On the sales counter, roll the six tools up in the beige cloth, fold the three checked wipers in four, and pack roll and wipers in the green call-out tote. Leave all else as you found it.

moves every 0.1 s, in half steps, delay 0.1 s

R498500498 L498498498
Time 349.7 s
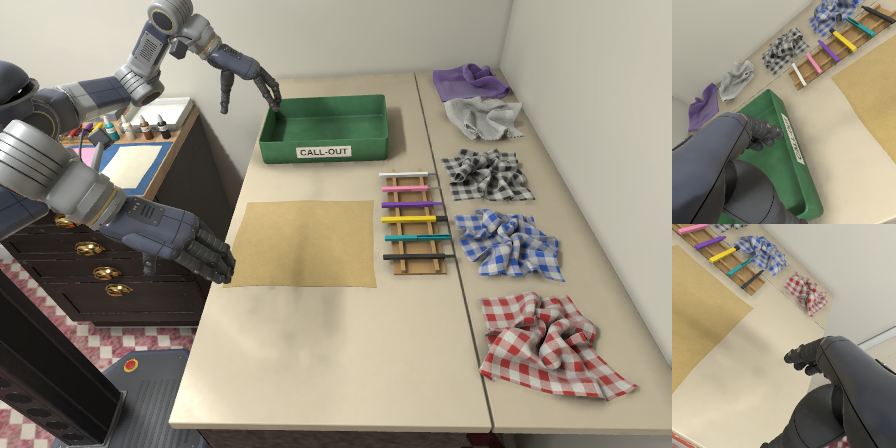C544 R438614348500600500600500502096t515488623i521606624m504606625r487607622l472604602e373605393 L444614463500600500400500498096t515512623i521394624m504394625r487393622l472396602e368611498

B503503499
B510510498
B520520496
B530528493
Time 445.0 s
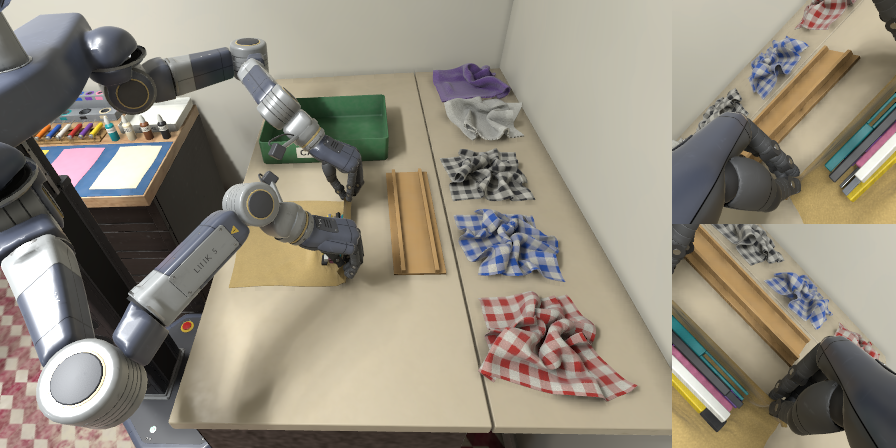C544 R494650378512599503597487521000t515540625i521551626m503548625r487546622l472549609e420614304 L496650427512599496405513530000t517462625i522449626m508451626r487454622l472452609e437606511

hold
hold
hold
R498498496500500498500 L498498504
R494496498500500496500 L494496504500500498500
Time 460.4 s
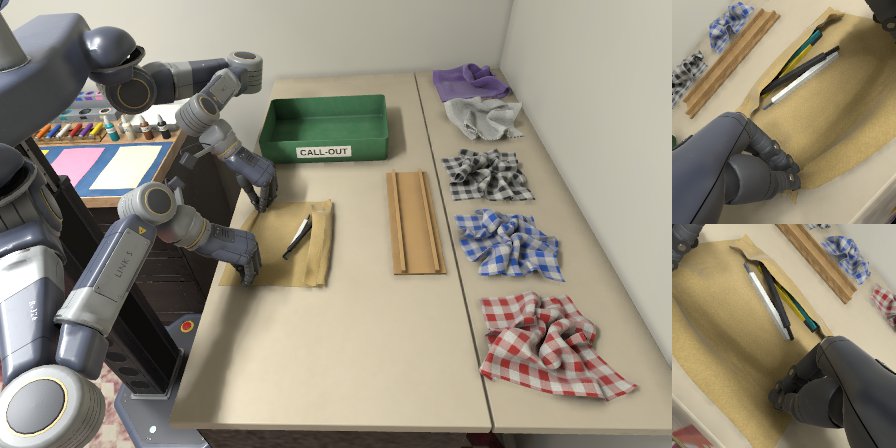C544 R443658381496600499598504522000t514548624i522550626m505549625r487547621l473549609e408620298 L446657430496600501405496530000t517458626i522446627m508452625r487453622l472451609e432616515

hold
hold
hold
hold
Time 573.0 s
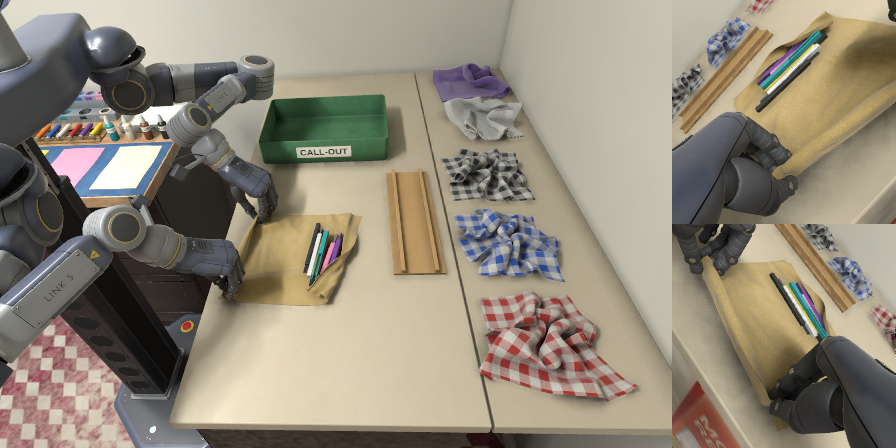C544 R437654371500600500592500538000t515541625i522552626m505549625r487547622l472549609e384606287 L446657419500600500405500530004t515461623i522442626m504442626r487441622l472440610e441614503

Lt500504500i500498499m500497499l500495500
Li500501500
Lt500499500m500501500l500498500
Lt500495499r500503500l500504500
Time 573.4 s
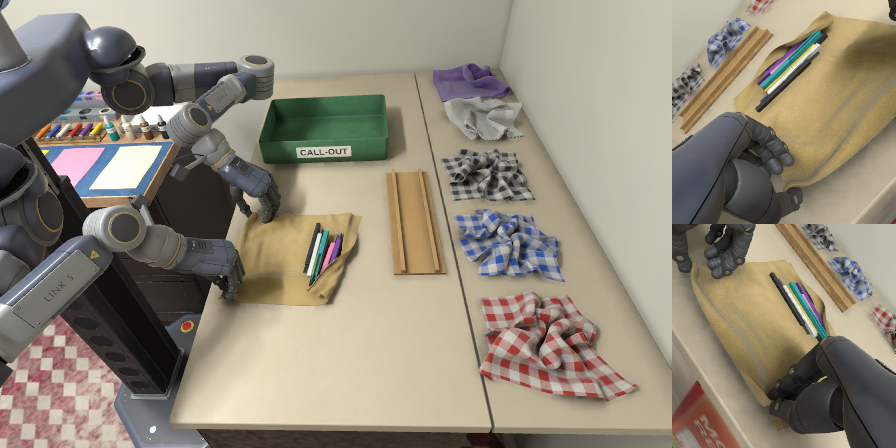C544 R437654371500600500592500538000t515541625i522552626m505549625r487547622l472549609e384606287 L446657420500600500405500530022t515472624i521435625m504435625r488436622l472433609e441614503

Lt501490498i500502499m500502500
Lt501485496i500505498m500503499
Lt501489497r500502500
Lt500495499i500502500
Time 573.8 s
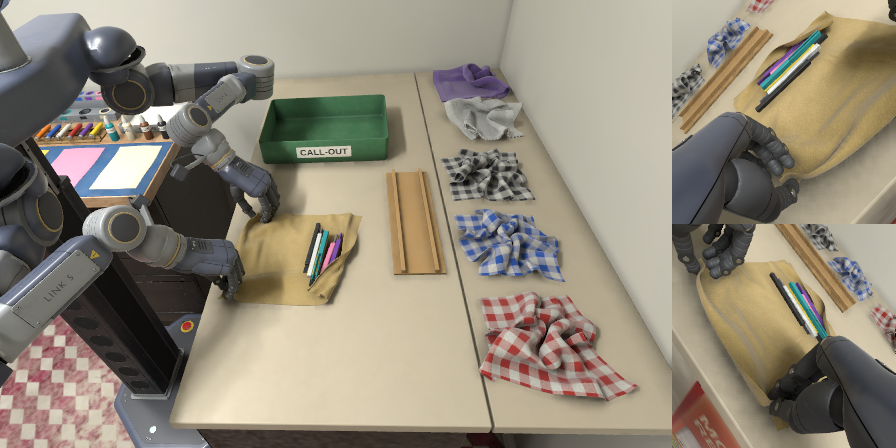C544 R437654371500600500592500538000t515541625i522552626m505549625r487547622l472549609e384606287 L445657419500600500405500530008t516460622i521438624m504437625r488439622l472437609e441614503

Lt500502501i500499501l500501500
Lt500505502r500501500
Lt500505502m500500501r500502500l500502500
Lt499505502i500499501
hold
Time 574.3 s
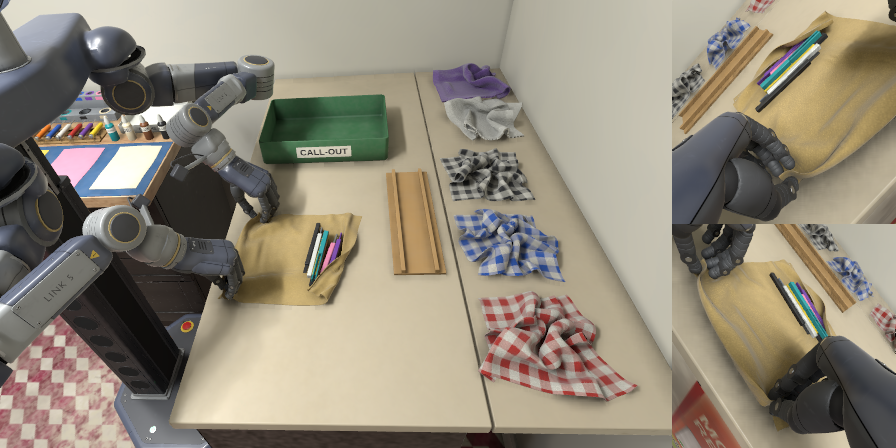C544 R437654371500600500592500538000t515541625i522552626m505549625r487547622l472549609e384606287 L445657419500600500405500530008t516462622i521438624m504438624r488440622l472439609e441614503

L498496500t500504501i500498500m500499500r500499500l500498500
L498492500t500508501i500495500m500495500r500493500l500493500
L500484502t500512501i500492500m500491500r500488500l500491500
L500478502t500511500m500492500r500490500l500490500
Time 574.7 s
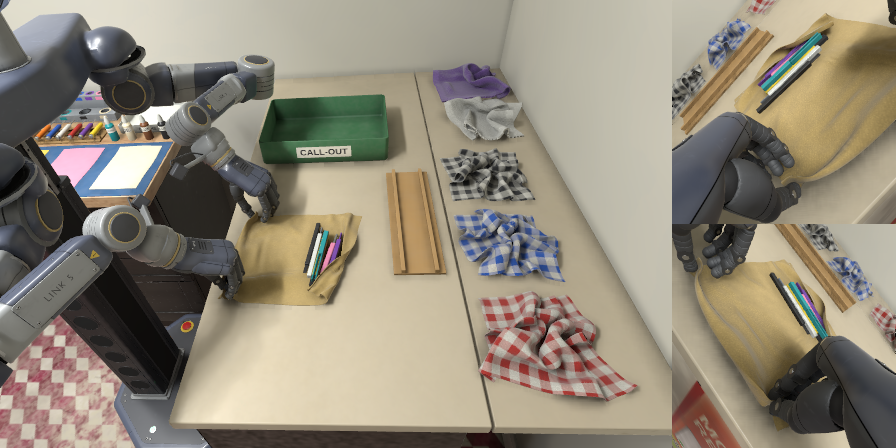C544 R437654371500600500592500538000t515541625i522552626m505549625r487547622l472549609e384606287 L446655419500600500405500530019t515468624i521435625m504435625r488438622l472435609e441614503

L504472498r500493500l500492500
L510470496e506482496
L522472493500502500500i500499500e504482498
L534476489500504500500e502486500
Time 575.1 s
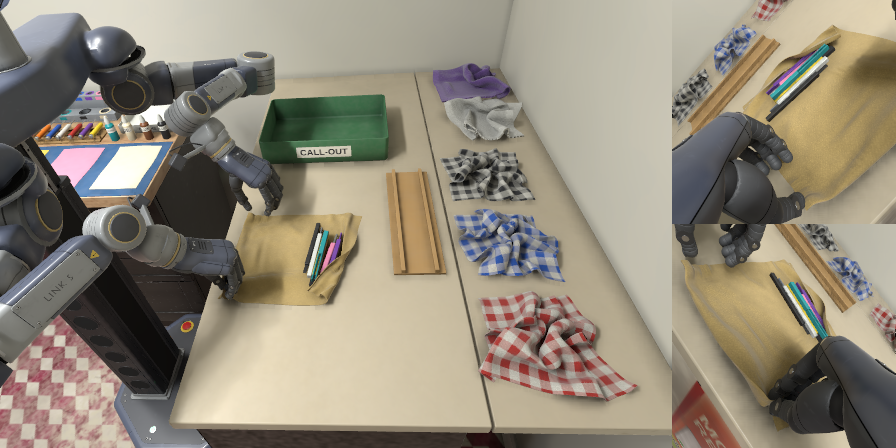C544 R437654371500600500592500538000t515541625i522552626m505549625r487547622l472549609e384606287 L448649419500600500405500531033t515477624i521429625m504429625r487429622l472426609e442611502

L545482486500506498500e502488498
L555484482500506498500e504490498
L559486480500506500500e506488494
L559486480498506500500
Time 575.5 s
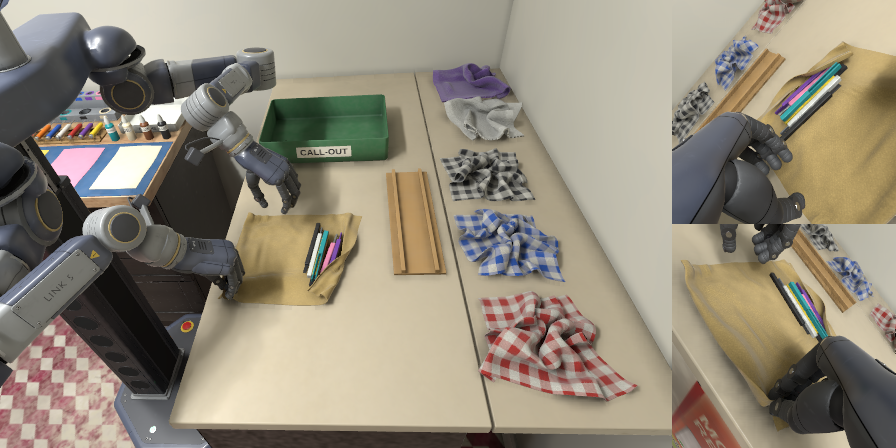C544 R437654371500600500592500538000t515541625i522552626m505549625r487547622l472549609e384606287 L461645414500600500406500535034t515477624i521429625m504429625r487428622l472426609e444607501

L555488480498506500500
L553492478500504500500
L551496478502504502500
L549498478
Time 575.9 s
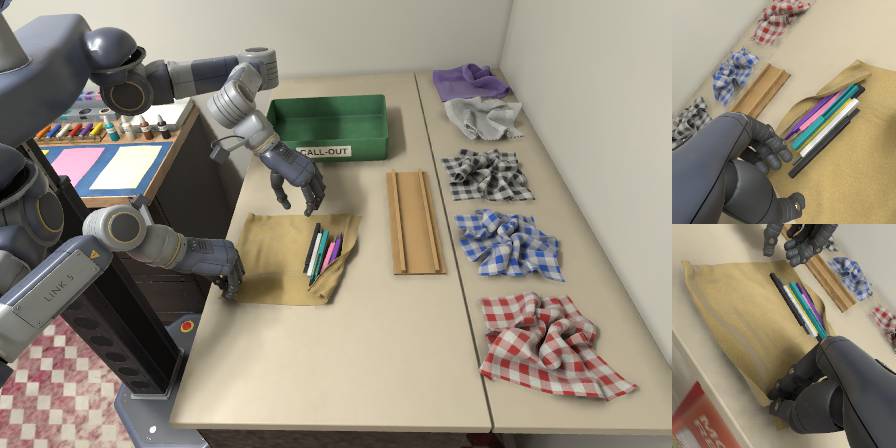C544 R437654371500600500592500538000t515541625i522552626m505549625r487547622l472549609e384606287 L472644410499600500408499538034t515477624i521429625m504429625r487428622l472426609e445607499

L545500478502502502500e511494476
L545500478502502504500e511492474
L545502478502502504500e511494472
L545502478500502504500e511496470
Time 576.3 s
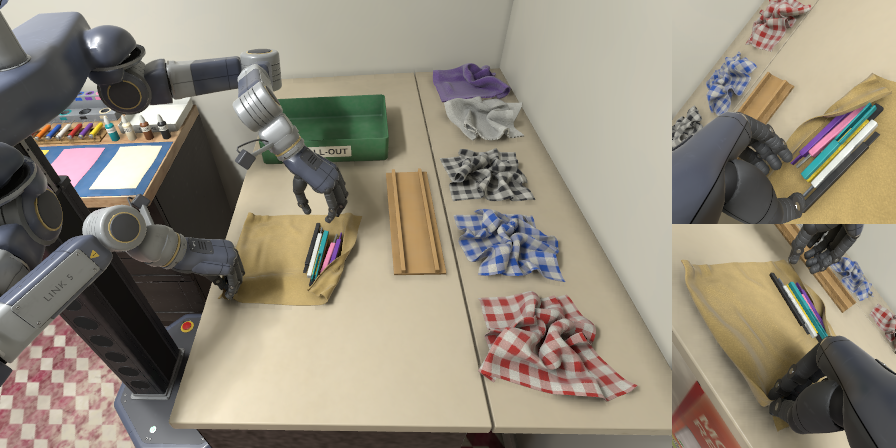C544 R437654371500600500592500538000t515541625i522552626m505549625r487547622l472549609e384605287 L484644404495600502409495540034t515477624i521429625m504429625r487428622l472426609e448605491

L541500480
L537500481502500502500
L527500487
L516498493500500500500
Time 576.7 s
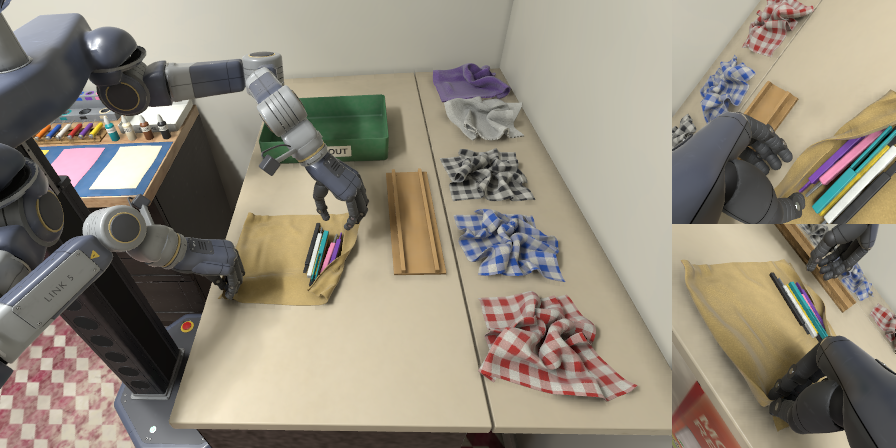C544 R437654371500600500592500538000t515541625i522552626m505549625r487547622l472549609e384606287 L492644400492600504409492541034t515477624i521429625m504429625r487428622l472426609e450605485

L508498496
hold
hold
hold
L498500500500502500500t500497500i500504500m500504500r500505500l501504500
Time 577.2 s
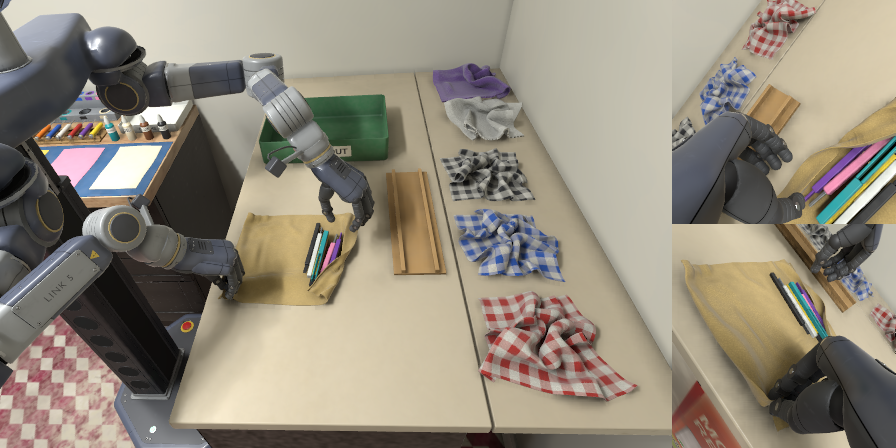C544 R437654371500600500592500538000t515541625i522552626m505549625r487547622l472549609e384606287 L494644399493600503409492541034t515477624i521429625m504429625r487428622l472426609e451604483

L500504498t500496500i500505500m500505500l501505500
L500508492500502500500r500506500l500505500
L502512488500502500500t500497500i500505500m500505500r500504500l500505500
L503514486500504500500t500497500
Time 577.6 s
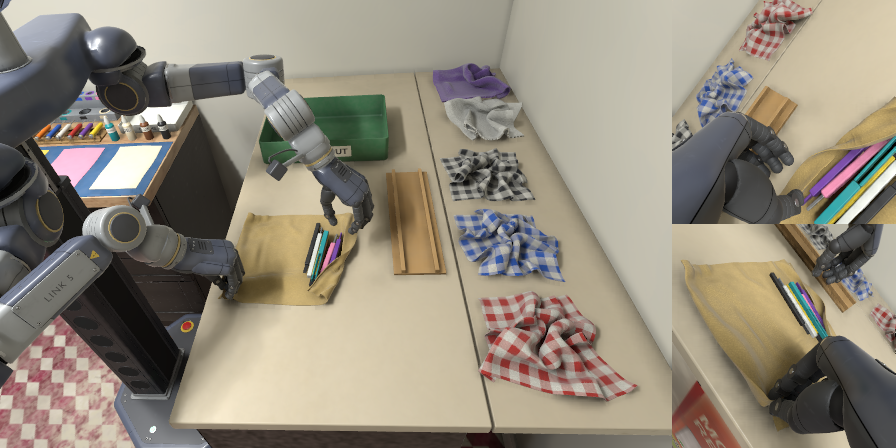C544 R437654371500600500592500538000t515541625i522552626m505549625r487547622l472549609e384606287 L494646398492600504410492542026t515474624i521433625m504434625r488434622l472431609e451605482

L503516486
L505516484500502500500t500499500i501500500m500499500
L505516484500504500500t500494499i500504499m500502500
L502516488t500498500i500501500m500501500
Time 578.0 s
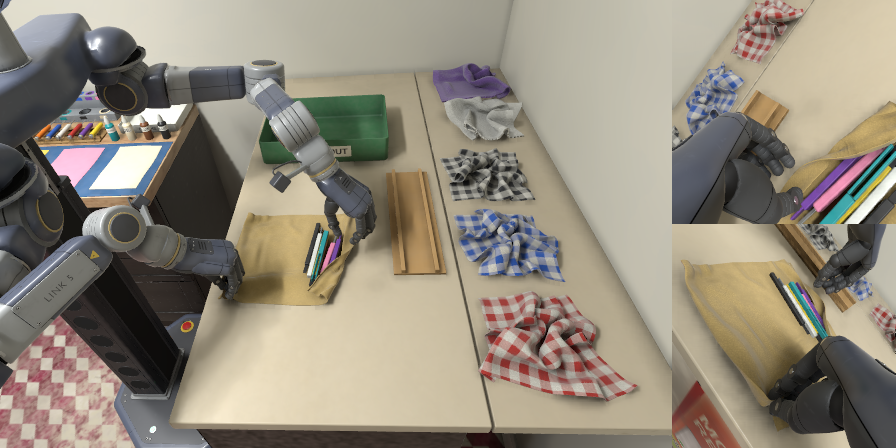C544 R437654371500600500592500538000t515541625i522552626m505549625r487547622l472549609e384606287 L495650394492600504411491544021t515472624i521436625m504436625r488436622l473434609e451607479

L500514492498502500500t500495499i499503499
L500514496t501488496i500506498m500503498e500502496
L500512500t500501500i500499500m500499500
L498512500t499504501
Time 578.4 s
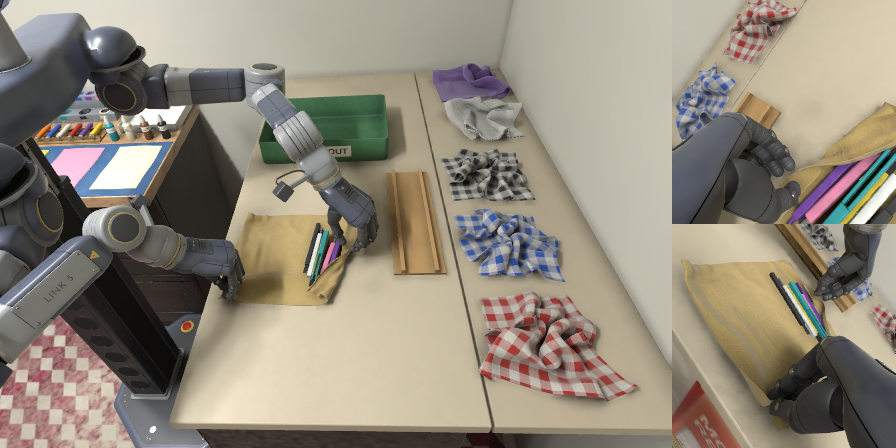C544 R437654371500600500592500538000t515541625i522552626m505549625r487547622l472549609e384606287 L496653392492600504411491546008t516463622i521441624m504439624r488436622l473434609e451608477

L498514502t499508503
L498512502i500498501
L498510504
L498508502
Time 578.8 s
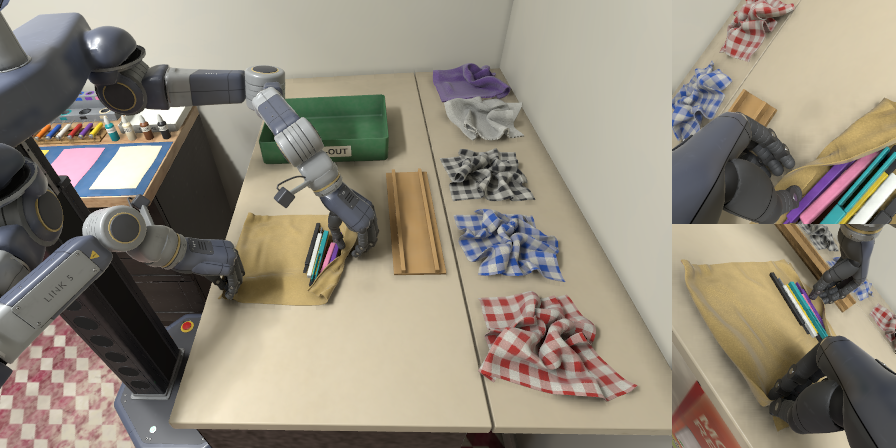C544 R437654371500600500592500538000t515541625i522552626m505549625r487547622l472549609e384606287 L496656392492600504411491546018t515470624i521437625m504437625r488436622l473434609e451610477

L498504502
hold
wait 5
Lt500494500i500506500m500505500r500506500l500505500
L496500504
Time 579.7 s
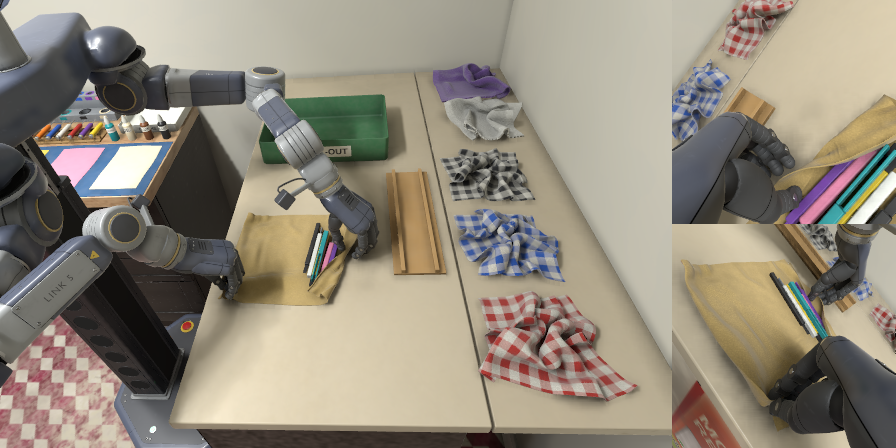C544 R437654371500600500592500538000t515541625i522552626m505549625r487547622l472549609e384606287 L496657392492600504411491546018t515470625i521437626m504437625r488436622l473434609e451610477

L494500504t500494500i500506500m500505500r500506500l500505500
L494500504t500495500i500506500m500505500r500506500l500505500
L494498504t500495500i500506500m500505500r500506500l500505500
L494498504t500495500i500506500m500505500r500506500l500505500
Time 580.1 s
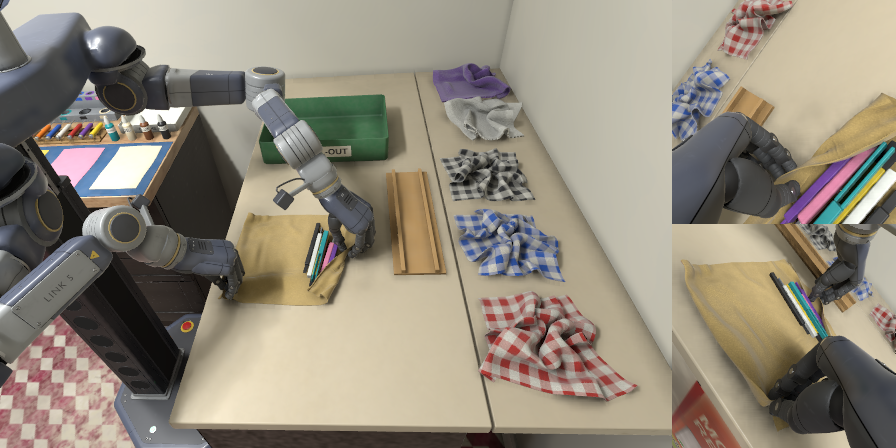C544 R437654371500600500592500538000t515541625i522552626m505549625r487547622l472549609e384606287 L495657392492600504411491546006t515463625i521443626m504442625r487443622l472440609e451611478

L494498504t500495500i500507499m500505500r500506499l500506500
Lt500494499i500507498m500505500r500506500l500506500
Lt500493499m500505500l500506500
L498500502t500495499i500504499r500503500
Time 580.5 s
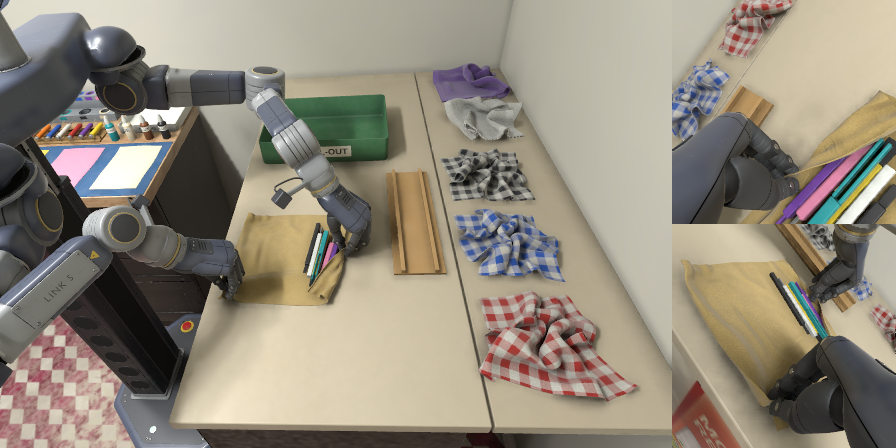C544 R437654371500600500592500538000t515541625i522552626m505549625r487547622l472549609e384606287 L495657393492600504411491546000t515460625i521448626m504448626r487450622l472447610e451611478

Lt502482494i498511496m501504498
Lt504468485i497519492m501508495
Lt506458476i497525488m501511493l500501500
hold
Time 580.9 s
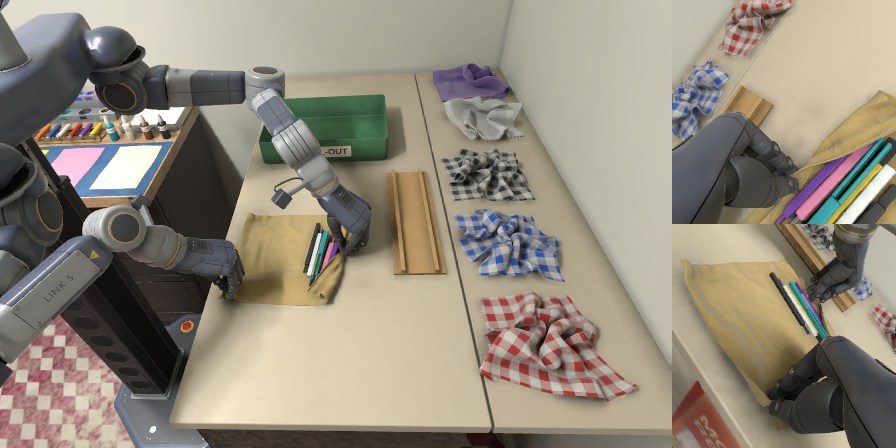C544 R437654371500600500592500538000t515541625i522552626m505549625r487547622l472549609e384606287 L495657393492600504411491546000t514459625i522449626m504450625r487453622l472451609e451611478

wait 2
Li497524488
Lm503510495
L498498502
hold
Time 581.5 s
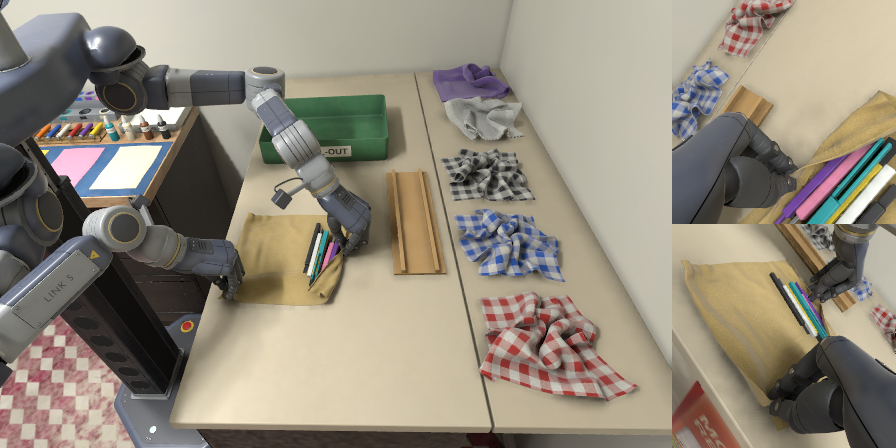C544 R437654371500600500592500538000t515541625i522552626m505549625r487547622l472549609e384606287 L495657393492600504411491546000t513458625i522449626m502450625r487453622l472451609e451611478

Lm501511494
hold
hold
Lt507460478
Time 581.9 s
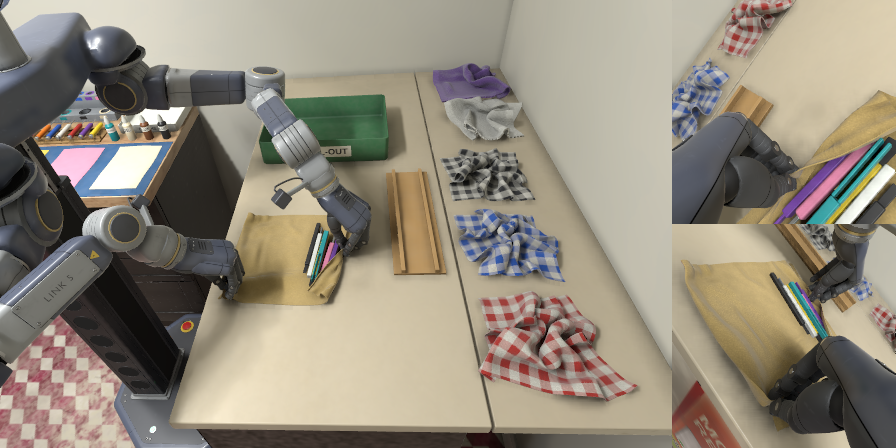C544 R437654371500600500592500538000t515541625i522552626m505549625r487547622l472549609e384606287 L495657393492600504411491546000t513457625i522450626m502450625r487453622l472451609e451611478

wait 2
L498498502
L496496502500500498500
L496492502
L496490504500498498500
L496488504498496496500
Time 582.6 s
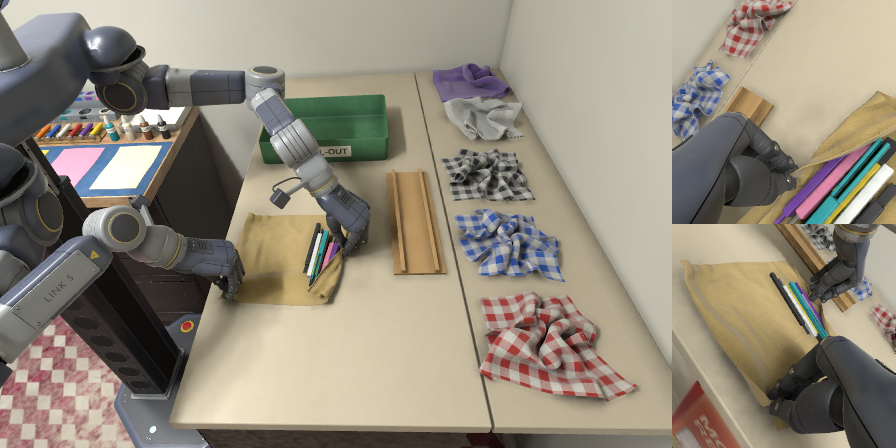C544 R437654371500600500592500538000t515541625i522552626m505549625r487547622l472549609e384606287 L494657393493600504411492546000t513456625i522449626m502450625r487453622l472451609e451610478

L496486504498496496500
L494486504498496496500
L492488504498496494500
L490490504496494492500
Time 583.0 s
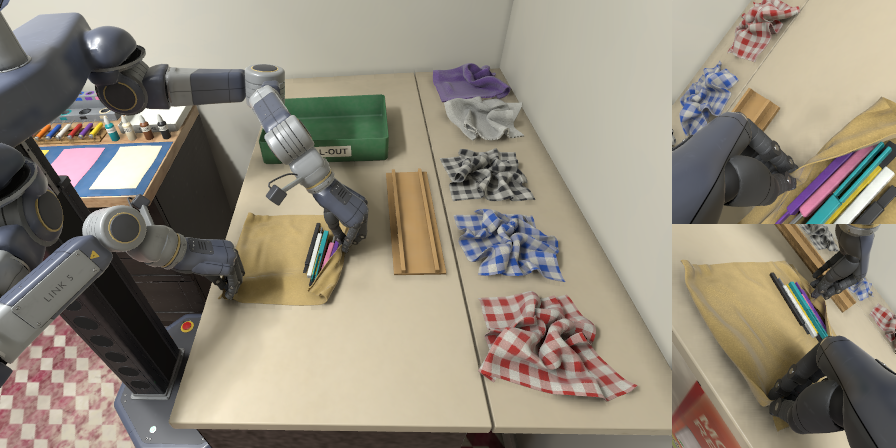C544 R437654371500600500592500538000t515541625i522552626m505549625r487547622l472549609e384606287 L494654393496600502410495543000t513456625i522449626m502450625r487453622l472451609e451610479

L488490504496494492500
L486490503496496492500
L486490503496496492500e500492510
L486492505496494492500e500494508
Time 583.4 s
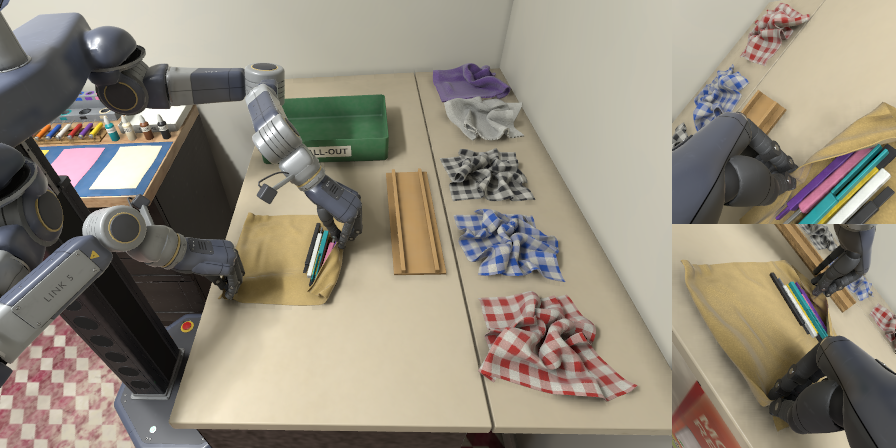C544 R437654371500600500592500538000t515541625i522552626m505549625r487547622l472549609e384606287 L492652393502600500408502540000t513456625i522449626m502450625r487453622l472451609e450610481

L486492505496494490500
L484494505496496490500
L484496503496496492500
L486496503496496492500
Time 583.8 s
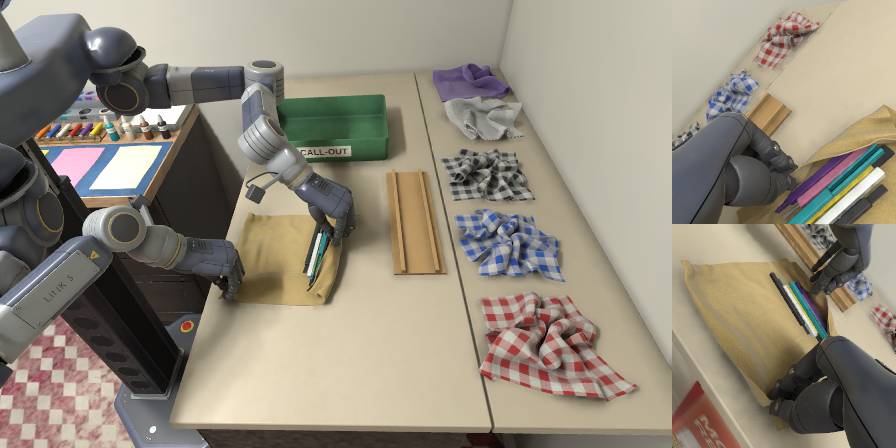C544 R437654371500600500592500538000t515541625i522552626m505549625r487547622l472549609e384606287 L489650394509600497407510536000t513456625i522449626m502450625r487453622l472451609e450609484

L484498505496496492500
L484500505498496494500
L484498505498498494500
L484498503498498494500
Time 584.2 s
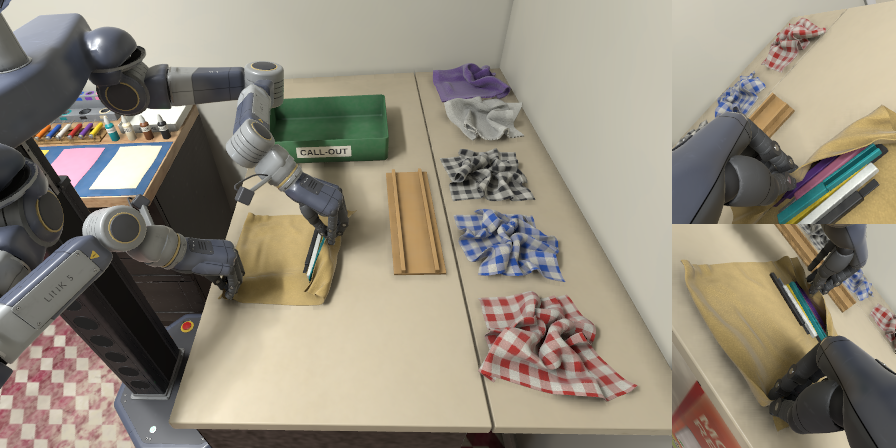C544 R437654371500600500592500538000t515541625i522552626m505549625r487547622l472549609e384606287 L487650394515599495407516533000t513456625i522449626m502450625r487453622l472451609e449611485

L484498503498496492500
L484500503496496492500
L484500505496498494500
L486498505498498494500e500496502
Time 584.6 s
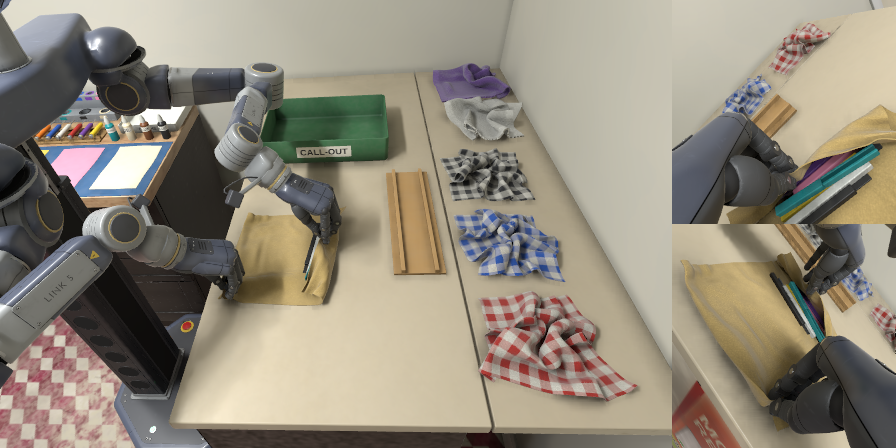C544 R437654371500600500592500538000t515541625i522552626m505549625r487547622l472549609e384606287 L484650395521598494407522530000t513456625i522449626m502450625r487453622l472451609e449612485

L488498506498496494500
L488500504
L492500502
L496498502500500498500
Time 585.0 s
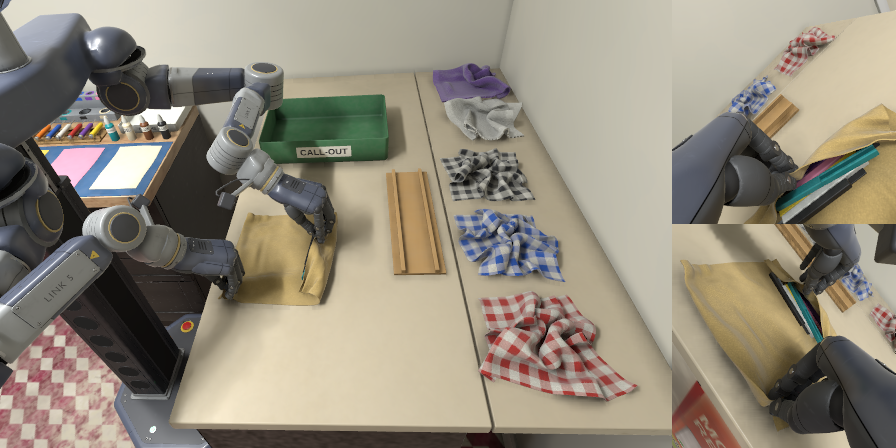C544 R437654371500600500592500538000t515541625i522552626m505549625r487547622l472549609e384606287 L481650395524597493407525528000t513456625i522449626m502450625r487453622l472451609e449612486

hold
hold
hold
hold
